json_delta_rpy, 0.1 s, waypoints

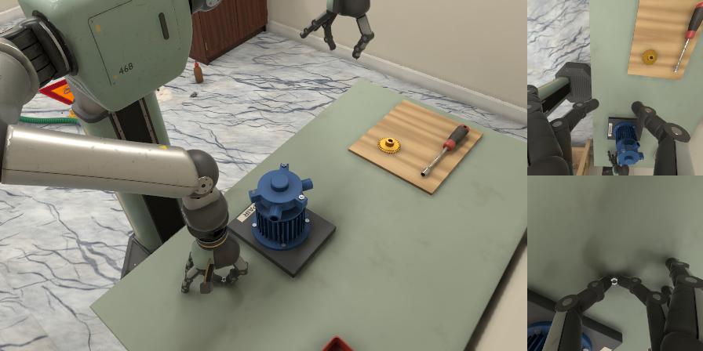R 508 -177 17, 1 0 -100, -76 -65 -1, 6, tips 0 -14 144, 23 78 145, 0 10 146, -23 78 145. L 432 342 291, 0 0 -100, 100 0 0, 47, tips 0 33 145, 23 -103 129, 0 -32 146, -23 -103 129. Base. Camera 869 -401 761, -48 49 -73, 75 66 -5

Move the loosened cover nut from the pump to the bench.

{"right": {"position": {"x": -0.5, "y": -0.5, "z": -3.7}, "rotation": {"roll": 0.0, "pitch": 0.2, "yaw": 0.0}, "grip": 0.07, "thumb": {"thumb_x": 0.0, "thumb_y": -2.0, "thumb_z": 0.0}, "index": {"index_x": 0.0, "index_y": 0.1, "index_z": -0.1}, "middle": {"middle_x": 0.0, "middle_y": 0.8, "middle_z": -0.1}, "ring": {"ring_x": 0.0, "ring_y": -0.3, "ring_z": 0.1}}, "left": {"position": {"x": 0.5, "y": 0.1, "z": 0.1}, "grip": 0.38, "thumb": {"thumb_x": 0.0, "thumb_y": 0.1, "thumb_z": -0.1}, "index": {"index_x": 0.0, "index_y": 0.2, "index_z": 0.5}, "middle": {"middle_x": 0.0, "middle_y": -0.3, "middle_z": 0.1}, "ring": {"ring_x": 0.0, "ring_y": 0.2, "ring_z": 0.5}}, "base": {"forward": 0.7, "left": 0.4, "turn_left": 0.0}}
